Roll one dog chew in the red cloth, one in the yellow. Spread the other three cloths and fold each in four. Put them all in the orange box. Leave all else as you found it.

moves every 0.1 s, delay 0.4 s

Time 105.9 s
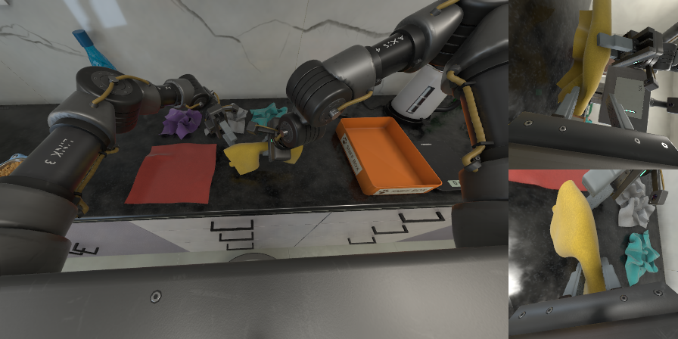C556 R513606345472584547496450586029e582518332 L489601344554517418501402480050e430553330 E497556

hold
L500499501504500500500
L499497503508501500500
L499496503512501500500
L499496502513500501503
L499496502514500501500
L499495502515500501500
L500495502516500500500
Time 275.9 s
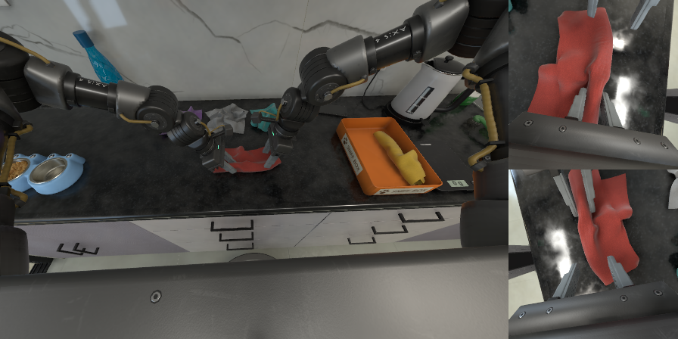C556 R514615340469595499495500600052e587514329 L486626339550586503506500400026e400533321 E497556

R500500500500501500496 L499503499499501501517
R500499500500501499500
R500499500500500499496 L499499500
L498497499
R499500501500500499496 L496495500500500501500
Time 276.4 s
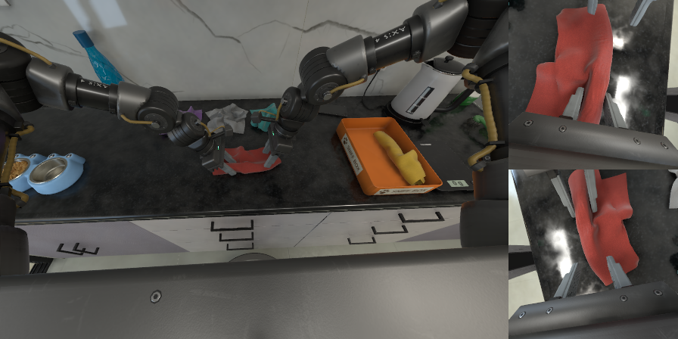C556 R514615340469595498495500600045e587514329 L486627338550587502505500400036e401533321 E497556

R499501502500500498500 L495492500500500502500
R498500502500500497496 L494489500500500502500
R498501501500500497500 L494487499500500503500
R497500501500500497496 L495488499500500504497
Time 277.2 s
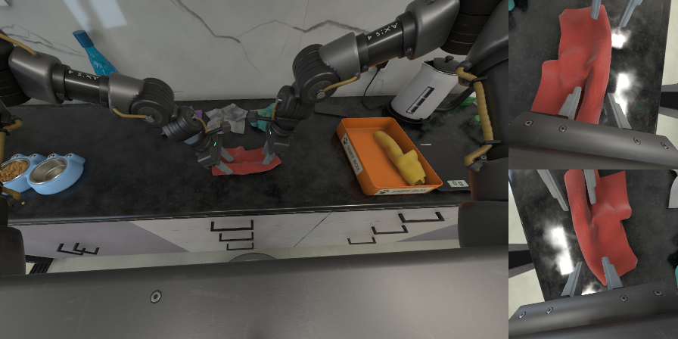C556 R513615341474596498495501600029e583513330 L483621338546589502505500400044e400527319 E497556

R497501502501500496500 L502493504500500513496
R497502501500500497496 L502495504500500512500e533483504
R498501502500500497500 L502498504500500510496e529486503
R498502503500500497496 L501499504499500508500e523490502
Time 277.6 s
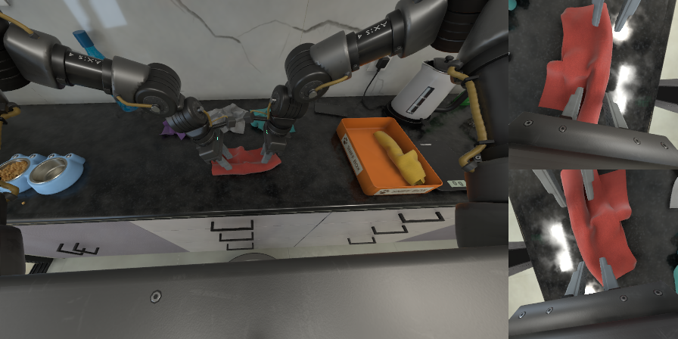C556 R512615342478598498495501600021e578512330 L483618339534594501505499400037e408520321 E497556

R498502503500500497500 L501501503500500506496e518495502
R497502502500500497497 L501501503500500505500
R498501502 L501501502500500504496
R499501502501500498497 L500501502500500504500
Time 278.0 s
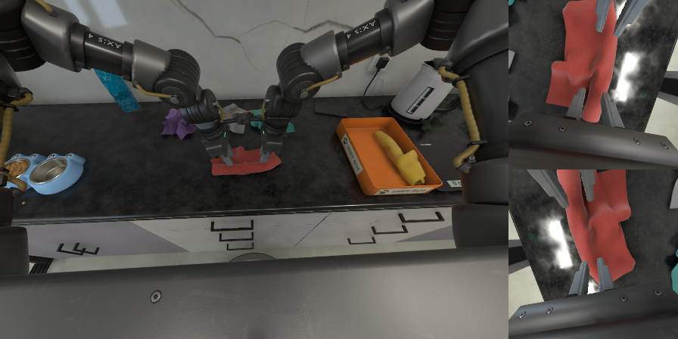C556 R511616343482598499495500600013e573512330 L484617341521598500505499400029e419515322 E497556

L500500501500500503496
R500500500500500499497
R499500500 L500500499500500500496
hold
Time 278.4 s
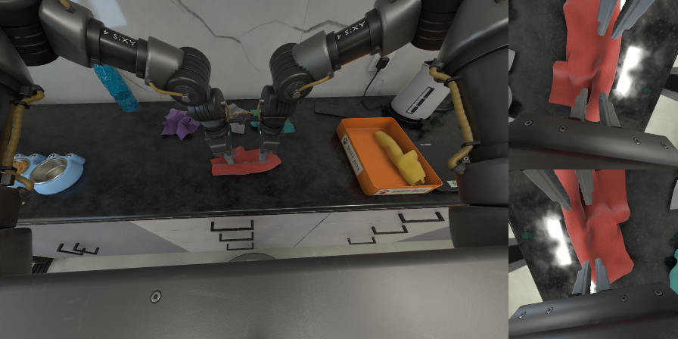C556 R510616344486599499495501600004e571512330 L484617342515599500505500400021e425514323 E497556

L500500500500500500497
hold
L500500500500500500497
hold
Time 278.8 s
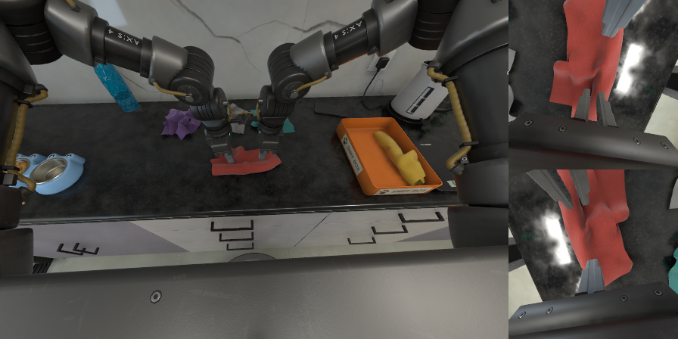C556 R510617344486599499495501600000e570512330 L484617342514599500505500400013e426514323 E497556

L500500499500500500495
R500501499 L500502499
R500503499 L501504499
R500505499501500501500 L500505499
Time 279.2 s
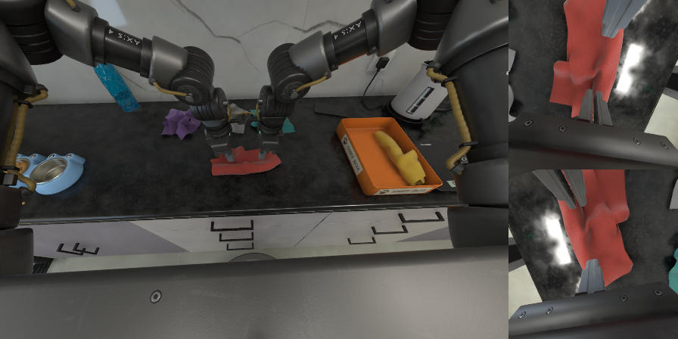C556 R510617344486599499495501600000e569512330 L484617342514599500505500400004e425514323 E497556

R500506499 L500506500500500499500
R500507498 L500506500
R500506498 L500506499
R500506499 L500505499
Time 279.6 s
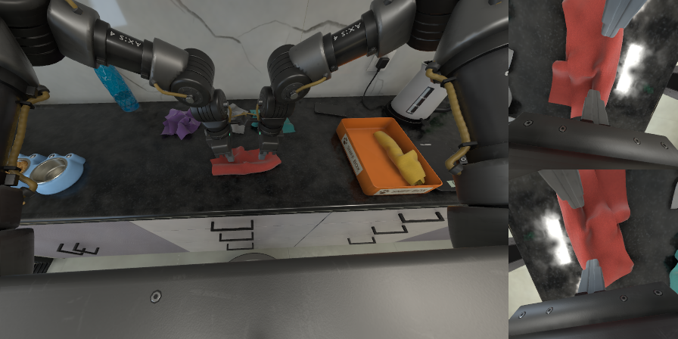C556 R510618344486599499495500600000e570513331 L484618342513599500505500400000e426515323 E497556

R500504499 L500505499
R500503499
hold
hold
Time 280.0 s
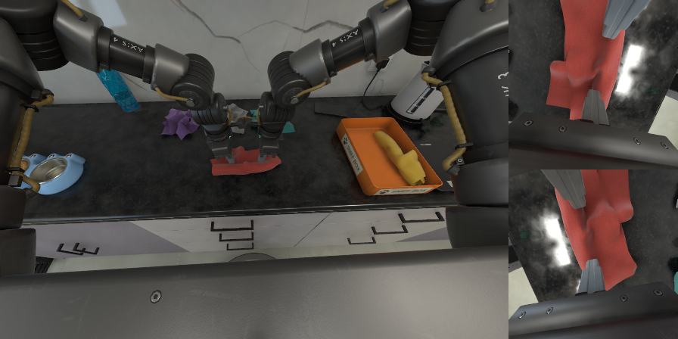C556 R510620343486599500495500600000e570515331 L484621342514599500505500400000e425517324 E497556

hold
L500500499
R500501500 L500501499
L500502500
R500502500 L501502500
L501502500
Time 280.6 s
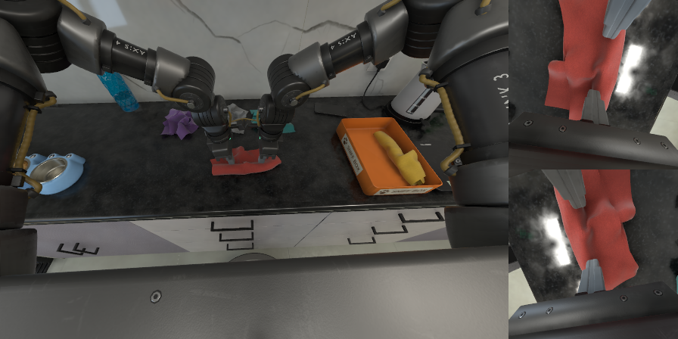C556 R510621343486599500495500600000e570515332 L484621342514599500505500400000e425517324 E497556

R500502500
R500501498 L500502499
R500502496 L500502496
R500501494 L500502494
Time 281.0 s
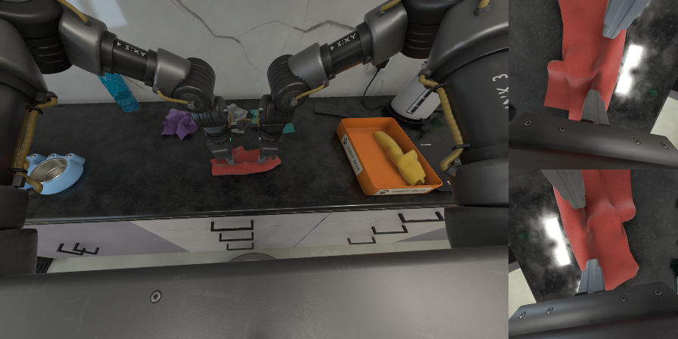C556 R510621343486599500495500600000e570516332 L484622342514599500505500400000e426518324 E497556

R500502494 L500502493
R500501494 L500502493
R500502494 L500502492
R500502494 L500502492
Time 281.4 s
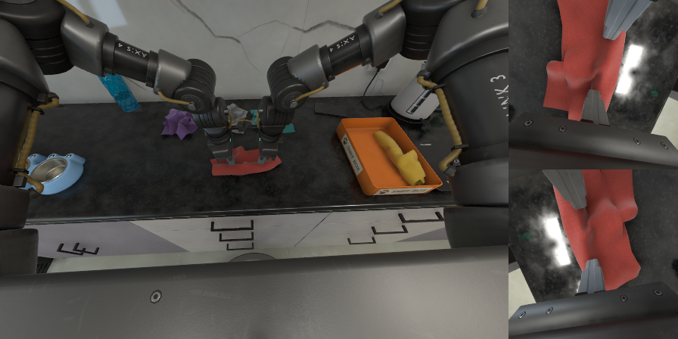C556 R510622342486599500495500600000e570516332 L484622341514599500505500400000e426518324 E497556

R500502493 L500502493
R500501493 L500502493
R500501493 L501502493
R500502493 L501502493
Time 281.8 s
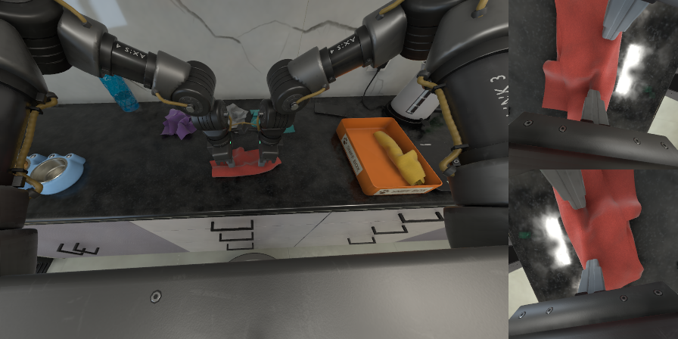C556 R510622340486599500495499600000e570516332 L484622338514599501505500400000e425518324 E497556

R500501493 L501501492
R501501493 L500501492
R501501494 L500502493
R500501494 L500502494
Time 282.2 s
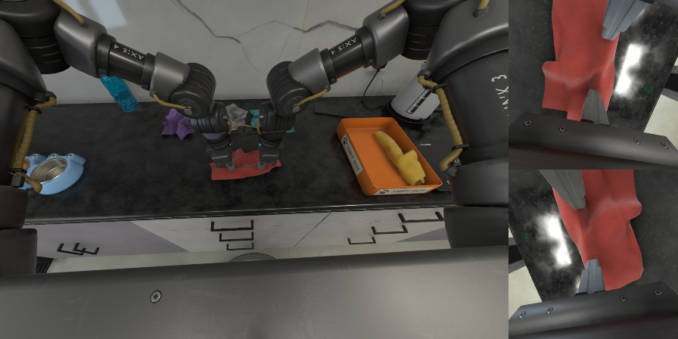C556 R510622337486599500495499600000e570516332 L485622336514599501505500400000e425518324 E497556

R500502494 L500501493
R500501493 L500501492
R500500493 L500502492
R500500495 L500502494
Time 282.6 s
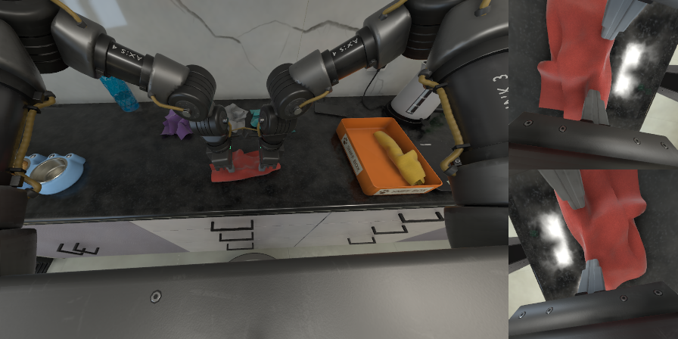C556 R510622335486599500495499600000e570516332 L485622333514599501505500400000e425517324 E497556

hold
hold
hold
R501495500500500500510 L500497499500501500510
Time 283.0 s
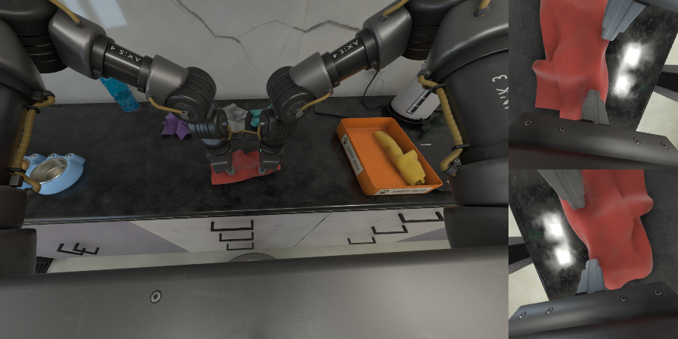C556 R510623332486599500495500600000e570516332 L485622331514599501505500400000e425517324 E497556

R501490499499500501500 L499492500
R502486499499500502500 L499487501500502501500
R503487499499500503505 L498486502500503501515
R504489500500500503500 L498487503500505501500
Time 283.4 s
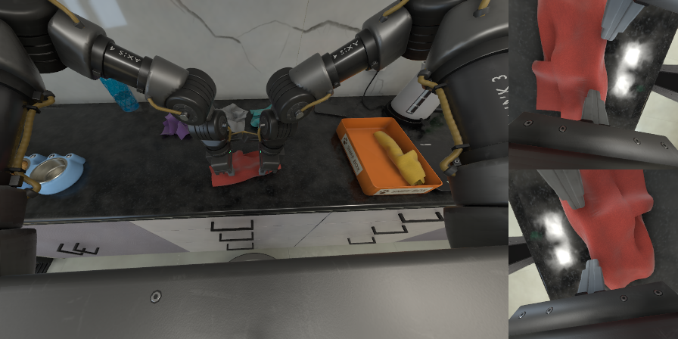C556 R510623332486599500495500600000e570516332 L485622330514599501504500400000e425517324 E497556

R504492501501500504506 L497490505500507500509
R504493501501500505500 L496490508500510500500
R504494501501500505505 L496491510499512500509
R505494501502500506500 L496491512498515501500
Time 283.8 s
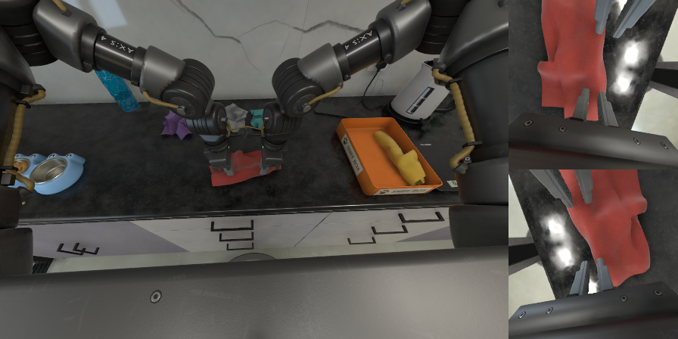C556 R511618331482598499495500600015e574513331 L484617331513599500500500400017e424513323 E497556

R506495502502500507506 L496492513498517501509
R506495502502500507500 L495492515498519501500e506492497
R506496502502500507504 L495493516498519500509e507493498
R505496501502500507500 L496494516498520500500
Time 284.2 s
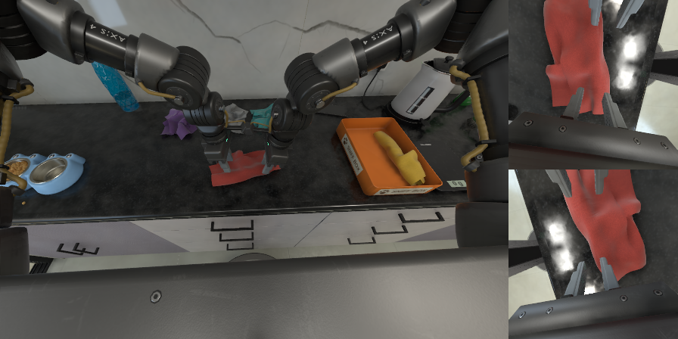C556 R513615332476597501495498600026e582513330 L483614334513599497485499401035e423511321 E497556

R504497501501500507504 L496495515498520499507
R504498501501500506500 L497496514498520499500
R503499501501500506503 L497497514499519499507
R503499501501500506500 L499498513499518499500
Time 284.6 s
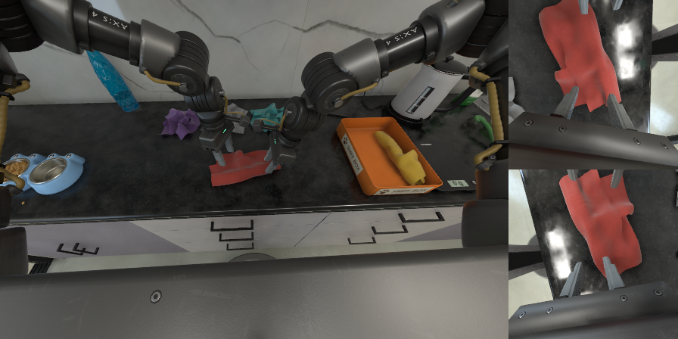C556 R515613333466594503495495600036e591515328 L481611341511599491460496409053e425509321 E497556

R503500501500500506503e516506496 L500498513499518499507e510505503
R502499501500500505500 L501498513499519499500e512506504
R502500501500500505503 L502499513499520499507e513507504
R502500500500499505500 L502499513499521499500e516506504
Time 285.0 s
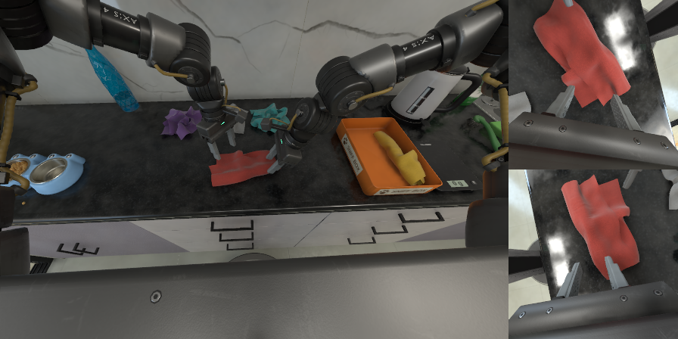C556 R517613333459591504496493600043e599518327 L480610346509599486437495422067e429508321 E497556

R502500500500499506500 L502499513499521498506e515508504
R502499500500499505500 L503499513499520498500e517506503
R502500500500499505504 L503500512498520498506e518507503
R501500500500499505500 L503499511498519498500e519508503
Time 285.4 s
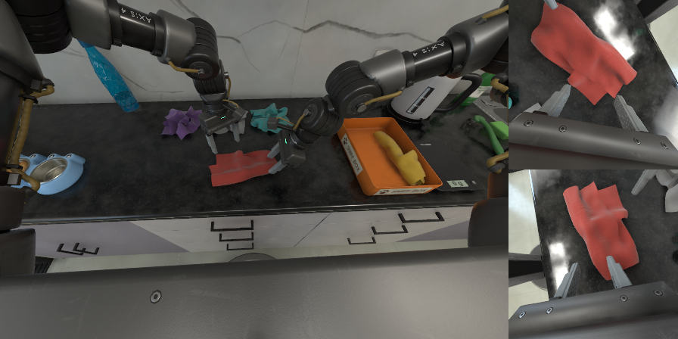C556 R518613333452588504496493600049e605520326 L480609351506598482419495442081e435511323 E497556

R501500500500500504500 L503499511499518498504e517509503
R501499500501500504500 L503499510499517498500e516510503
R501499500501499503503 L503499509499515498503e517509503
R501500499500499503500 L502500508499513498500e515507502
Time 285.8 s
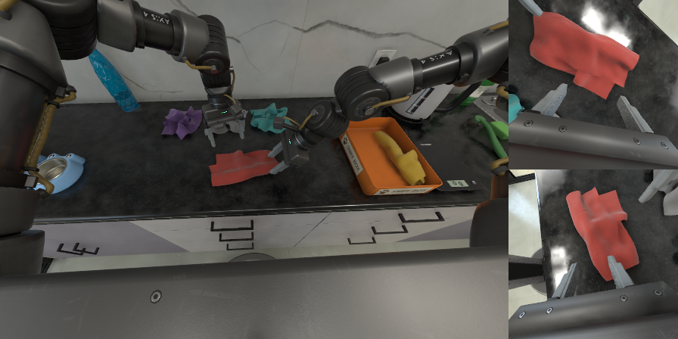C556 R518613334446584504495493600053e610524325 L481609356504598478406496466093e441514324 E497556

R500500500500499503500 L502500507499511499500e513505500
Le508503500
L501500501500502500500
hold
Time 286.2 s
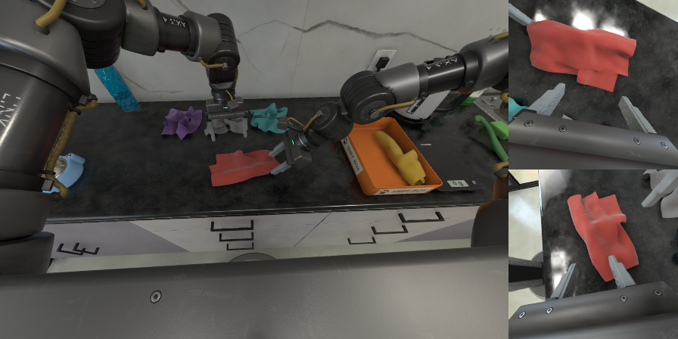C556 R519613334443582504495492600056e613526324 L483608360502597476401499486100e447517325 E497556

hold
hold
R495502499502499499500 L503502499499500500500
R489504498504497498500 L506505498497500500500
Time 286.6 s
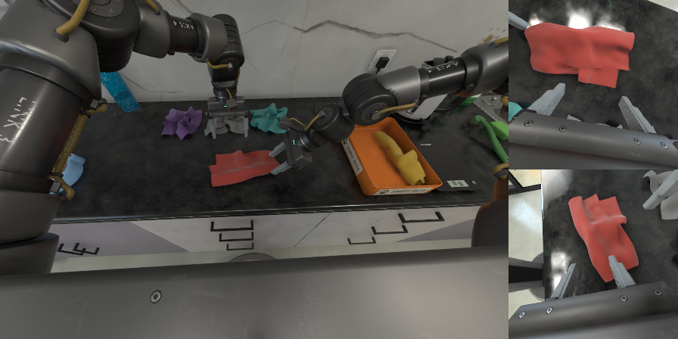C556 R519613334441581504494491599056e614527323 L483608361501597476400499492100e449518325 E497556

R483505497505495497500 L508508496496500499500
R481506497506494497500 L509509497495500499500
R480506497506494497500 L510509497495500500500
R481506497506495497500 L511509496496500500500
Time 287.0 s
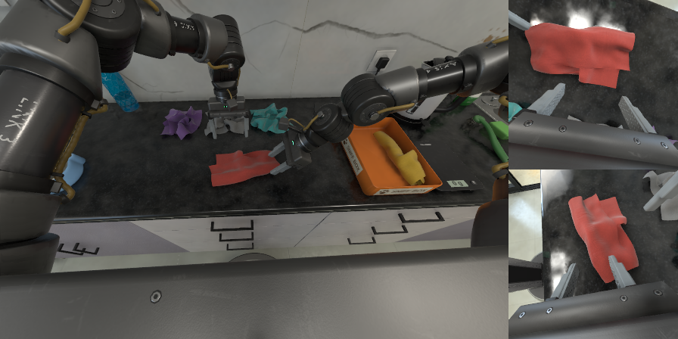C556 R517613333442581505493489599056e612527325 L484609360501597474400499492100e451519325 E497556

R483506498505496498500 L511510495497500500500
R486507498503497498500 L509510495497500499500
R488508499 L507511495
R491509500 L507511495
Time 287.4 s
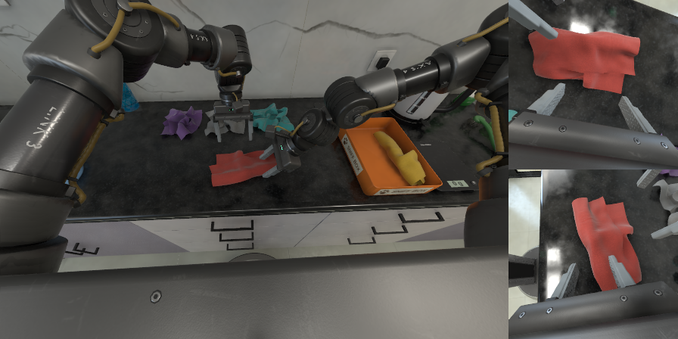C556 R509616332445583507485482597056e602527329 L488613359501595468400499492100e457524325 E497556

R492511501 L507511495499500500500
R493511500 L507511494
R494511501 L506511494
R495510501501500500497 L505510495
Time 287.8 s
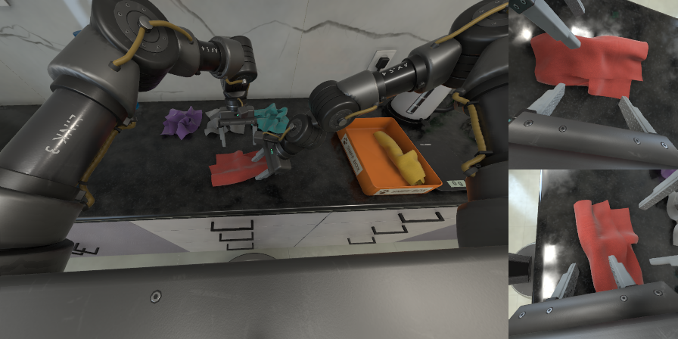C556 R505619332446584507482480596056e596528332 L491617357502594465400499492100e459527326 E497556

R496508501 L503510495
R497506500e494502502 L503509495499500500500
R498504500500500500496 L502507496
R498502500500500500496 L501506497
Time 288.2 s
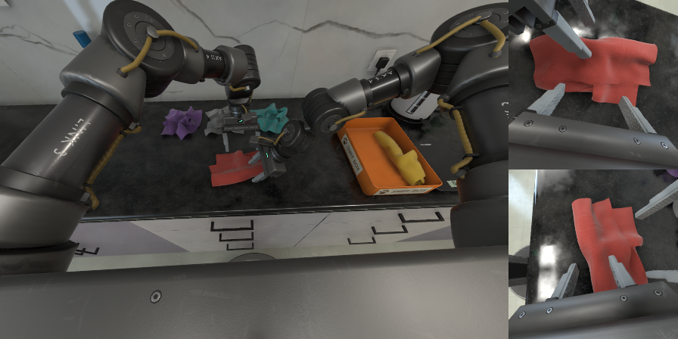C556 R502623332446584508482480596056e593532333 L493621355502593465400499492100e460530326 E497556

R499501500500500500496 L500506498
R499501500500500500496 L500505498500500501500
R499501500500500500496 L501505498
R499501499500500500496 L501504497
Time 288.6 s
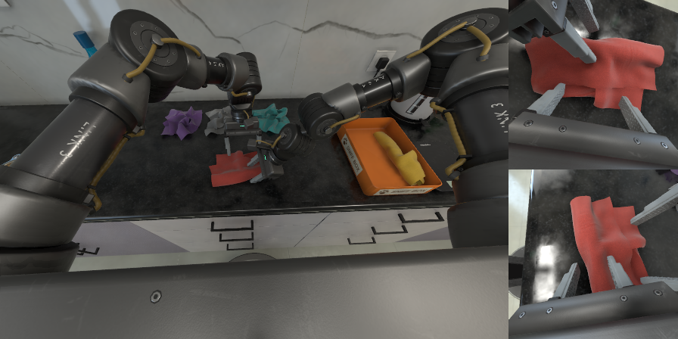C556 R501625332446584508482479596049e591533334 L494625354502593464400499492100e460533327 E497556

R500500499500500500496 L500504498
R499500499500500500496
R499500500500500500496 L500502499500500501500
R500500500500500500496
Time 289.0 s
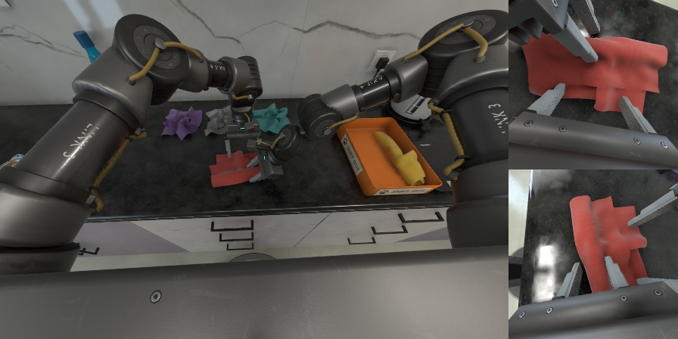C556 R501626332446584508482479596041e591534334 L495627353501593464400498492100e460534327 E497556

R501500500500500500497 L500500499
hold
hold
R499500500
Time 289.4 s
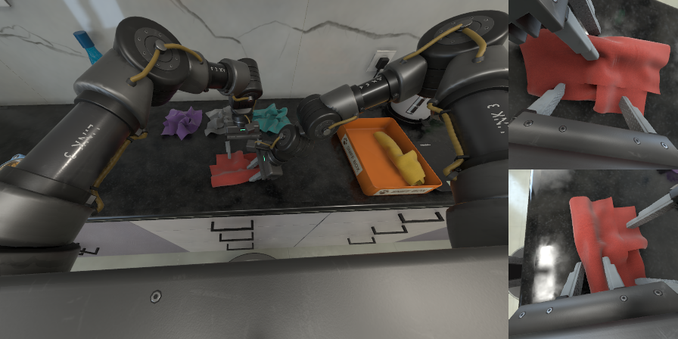C556 R500626332446584508481479596033e591534334 L495628352500593464400497492099e461535327 E497556

L500500500
hold
hold
hold
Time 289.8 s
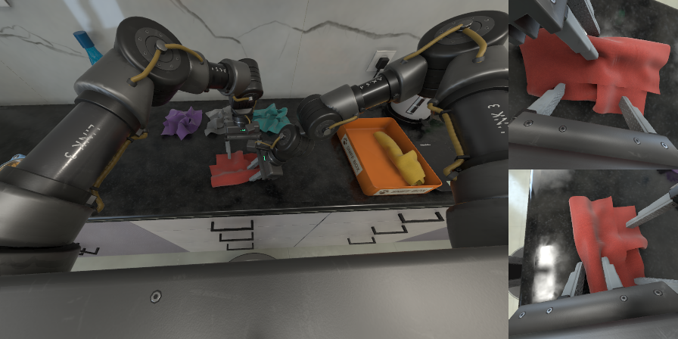C556 R501626332446584508482479596032e591534334 L494627352500593464400497492100e461534327 E497556

L500502499
L500503499
L500503499
R499500500 L500503499
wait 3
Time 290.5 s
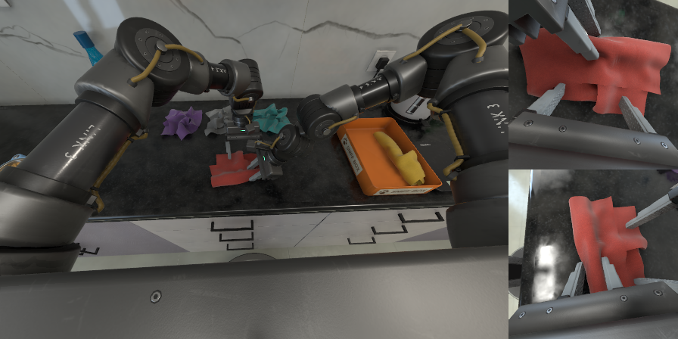C556 R500626332446584508481479596032e591534334 L495628352501593464400498492099e460535327 E497556

L500503499500501500500
L500503501500502500500
L500502502501504500500
L500503503501505500500
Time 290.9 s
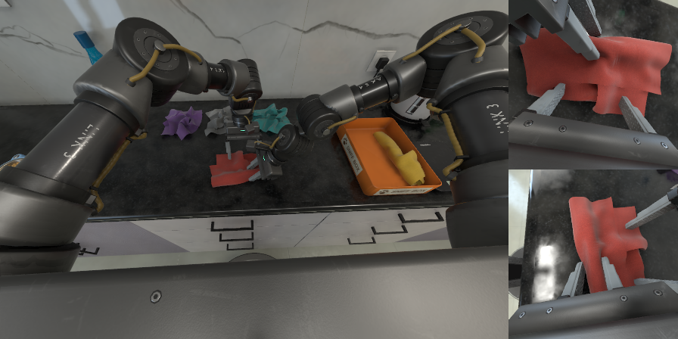C556 R500626332446584508482479596032e590534334 L495628352501593464400498492099e460535327 E497556

L500503503501505499500
L500503504501505499500
L499503504501506499497
L500503505501507498500
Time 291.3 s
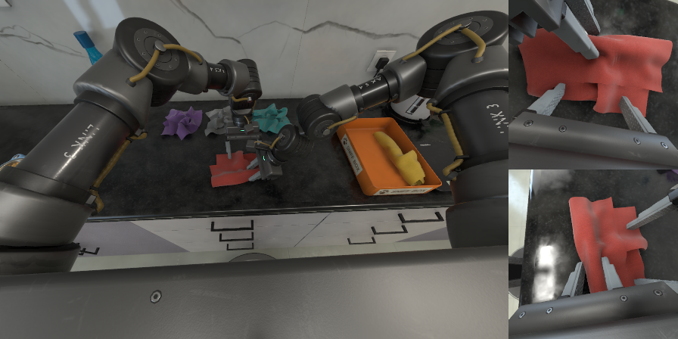C556 R500626332446584508482479596032e590534334 L495628353501594465400500496099e460535327 E497556

L500504506501507497500
L500504506501507497500
L500505506501507497500
L500505506501507497500
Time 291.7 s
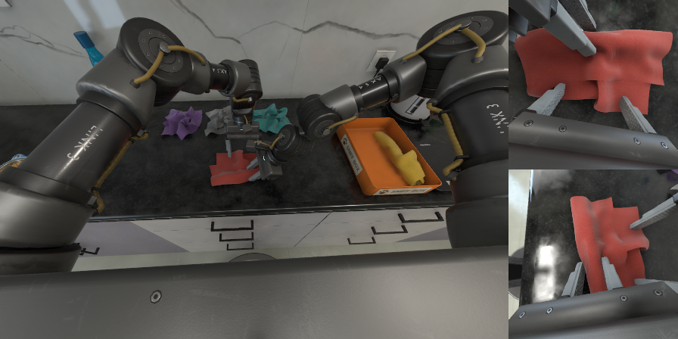C556 R500626332446584508482479596032e590534334 L494628355500594465400501503097e462534327 E497556

L500505506501506496500
L501505506501506496500
L500505506500506496500
L501505505500506496503
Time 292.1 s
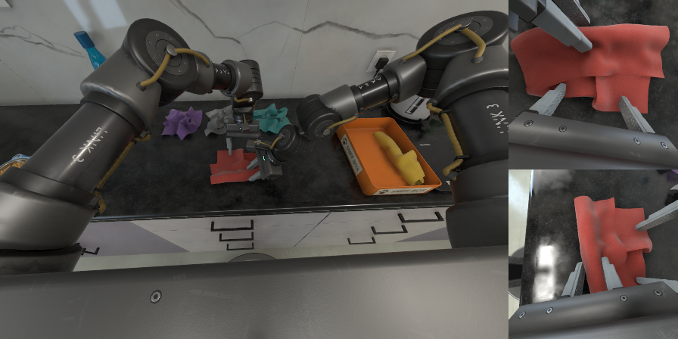C556 R500626332446584508482479596032e590534335 L494628357499594466401503512096e464535327 E497556

L501505504500505496503
L501505504501505496500
L500505504500504496497
hold
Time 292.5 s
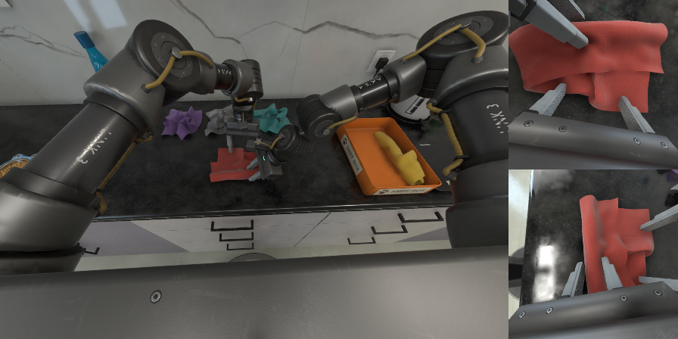C556 R500626332446584508482479596032e590534335 L494628358499594467402505518096e465535326 E497556

hold
hold
hold
hold
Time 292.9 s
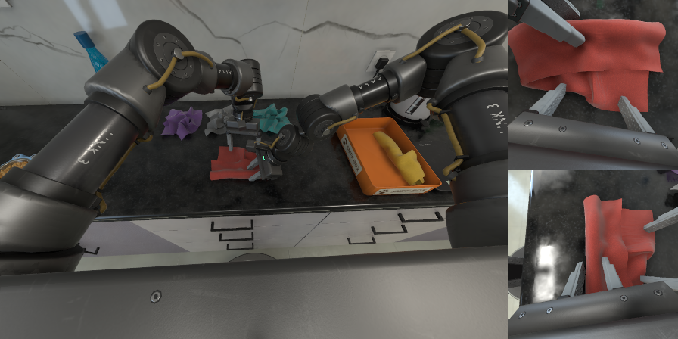C556 R500626332446584508482479596032e590534335 L494627359499595468403507522096e466535326 E497556

R500501500499501500500 L501505501500501498503
R500501498498502500500
R500501497498502500500
R500500496498502500500
R500501496498503500500 L500505501500501497497
R499501495497503499500
R499501495497503499500
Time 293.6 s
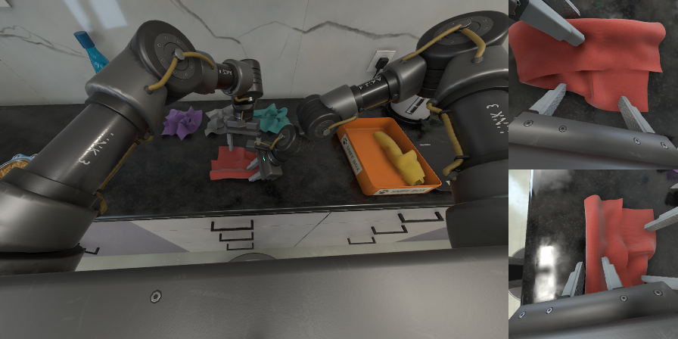C556 R500626332446584508483480597032e590534334 L494627359499595468403506523099e466534326 E497556

R499501495497502499500
R500501495498502500500 L501505501499500498500
R500501495498502500500
R500501494497503499500 L501505500500501498503
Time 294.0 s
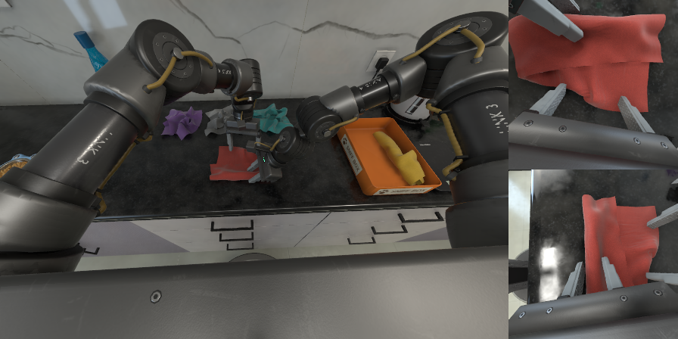C556 R500626330447584507487483598032e589534335 L494627359499595468403507523096e465534326 E497556

R500501494496503499500 L501505500500501498500
R500501494496502499500
R500501494497502499500 L500505501
R500502494497502499500
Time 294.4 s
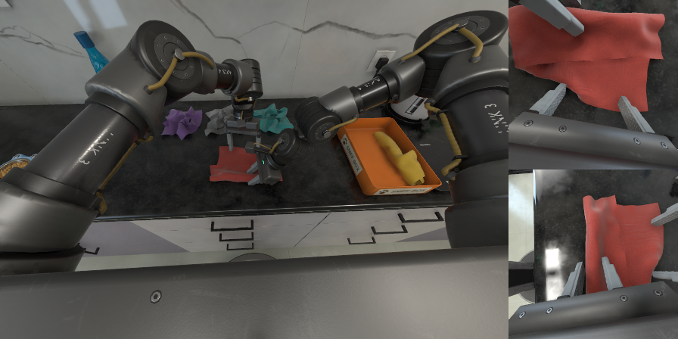C556 R500626328447585507490486598033e589534335 L494627359499595468403506522096e466534326 E497556

R500502494497502498500
R500502495497501498500
R500502495497501499500
hold
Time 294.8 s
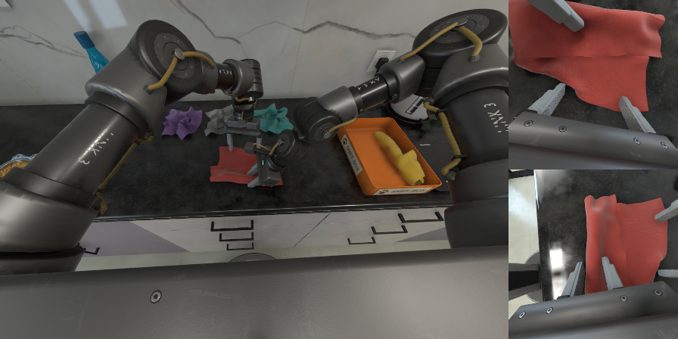C556 R500626326448585506494489599033e588533335 L494627359499595468403506522098e466534326 E497556

hold
hold
hold
R500500501500500500500
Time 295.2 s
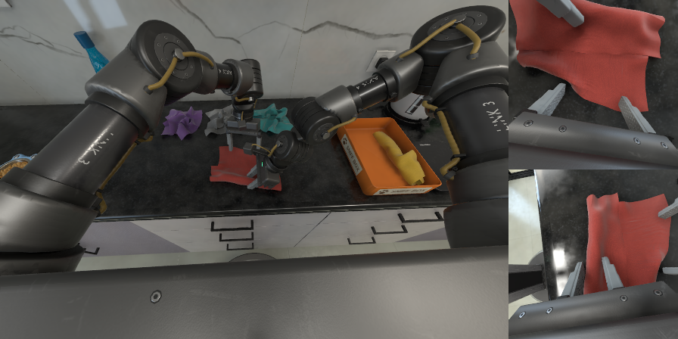C556 R500625324449586505496492600033e587533335 L494627359499595468403506522098e466534326 E497556

hold
hold
hold
R500500501500500500500
hold
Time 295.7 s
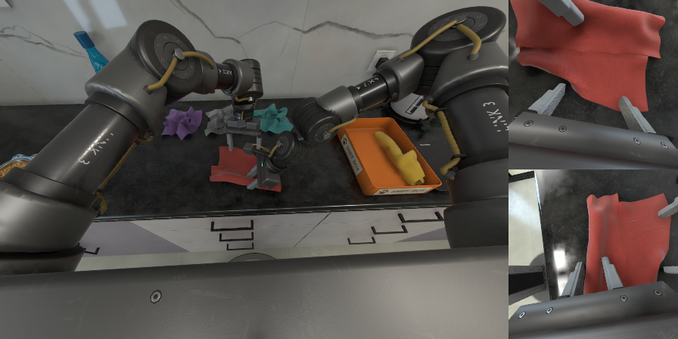C556 R500625324449586506497492600033e587533335 L494627359499595468403506522098e466534326 E497556

hold
hold
hold
R500503499498499499505 L500504501
R501504497498498498511 L500502501500500497500
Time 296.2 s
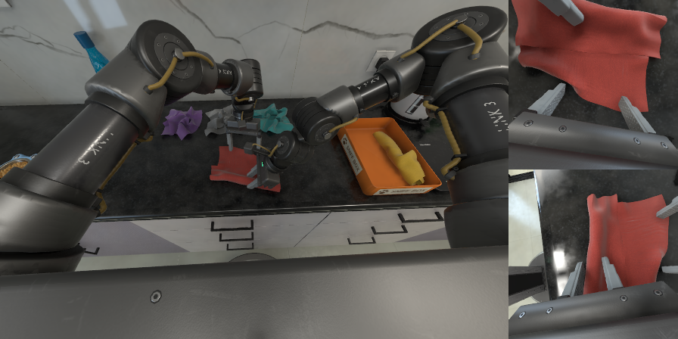C556 R500625324449586506497491600032e587533335 L494627359499595468403506522098e466534326 E497556

R501504497498498498500 L500500501
R500501499499499499504 L499498502
R500500499499499500500 L499497501501500498500
R501499499499499500500 L500495501
R503497499 L501493500501500498500
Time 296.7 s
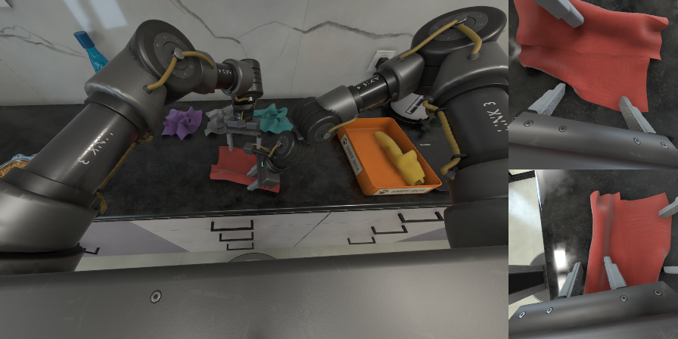C556 R500626324450586504495493600044e587533335 L494627359500595468403507522099e464534326 E497556

R504494499500500500503 L502491501e496498501
R506490499500500500500 L503490501502500499500
R507488500 L505491500502500499500
R508486500 L505491500
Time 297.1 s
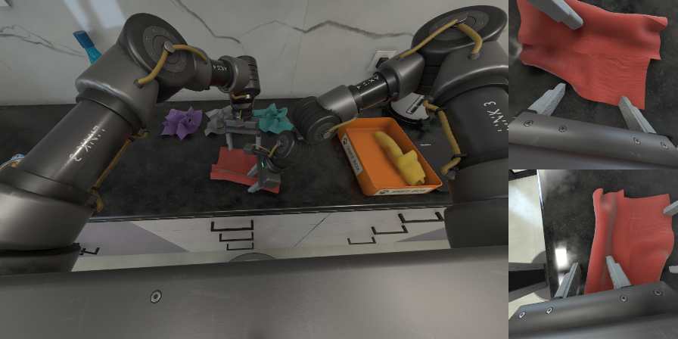C556 R501625323450587502494494600048e587532334 L494626359501595469403509522099e462532326 E497556

R509487500 L505493500501500499500
R512487501 L505494500502500500500
R515489503500500500504 L505495500
R518489505 L506496499502499500500
